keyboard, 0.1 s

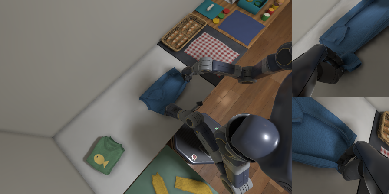R 242 889 446, 19 95 -23, -60 30 74, 0, tips 12 49 119, 17 58 125, 4 57 125, -12 51 122, -28 53 109. L 133 915 240, -3 100 3, 73 4 -68, 0, tips 15 -47 120, 20 -59 126, 3 -56 124, -13 -51 122, -28 -53 109. Base. Camera 930, -4 94 35, 100 4 0

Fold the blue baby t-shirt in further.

L> thumb 1 -1 -1 ring 0 1 0
